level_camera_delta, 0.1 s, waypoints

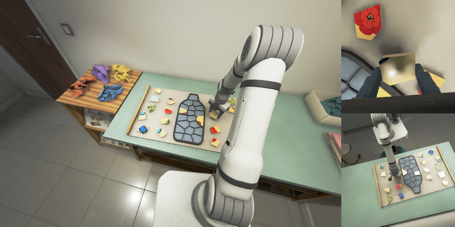R 281 673 529, 0 100 1, 64 0 -77, 56. Base. Camera 739, 0 79 62, 100 0 0

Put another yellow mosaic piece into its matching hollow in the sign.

R437493523500439500483
